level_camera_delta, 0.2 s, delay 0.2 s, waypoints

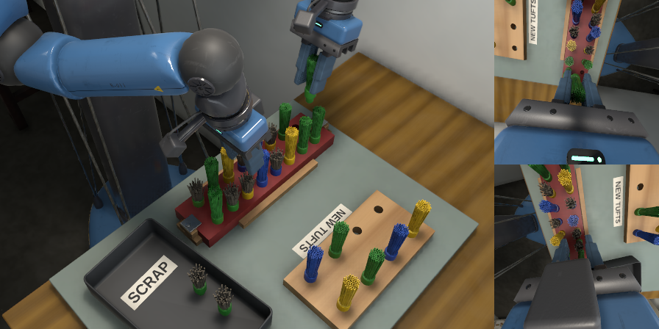R -5 594 487, 17 97 17, 71 0 -71, 33. L 103 562 624, -17 97 -17, -70 0 71, 23. Base. Camera 1549, 0 78 62, 100 0 0

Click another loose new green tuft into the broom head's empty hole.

R518500541500501500500 L483501523499500501477 B500500500
